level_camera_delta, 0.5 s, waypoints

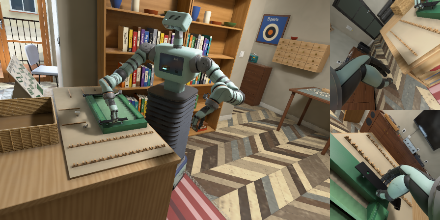R -215 523 959, -1 100 -2, 50 -1 -86, 21, tips 13 22 104, 20 55 105, 6 55 105. L 216 438 825, 1 100 0, 76 -1 65, 12, tips 12 -27 104, 20 -51 105, 6 -52 105. Base. Camera 600, 5 40 91, 99 -13 0

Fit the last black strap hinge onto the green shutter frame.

R500508500498500500485t502518494i498491498m499491497 L500500500500500500499t500500500m500500500 B500500500
